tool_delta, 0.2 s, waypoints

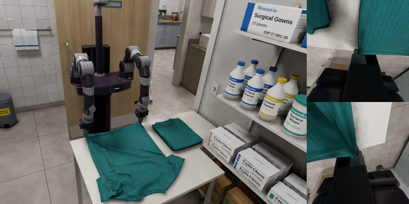R -388 970 1205, -20 97 11, -86 -12 -49, 3. L -7 970 1414, -7 99 15, -90 0 -44, 3. Base. Camera 1815, 5 48 87, 99 -10 0

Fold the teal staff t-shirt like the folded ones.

R483505505499497500501 L479506504500497498498 B500500500
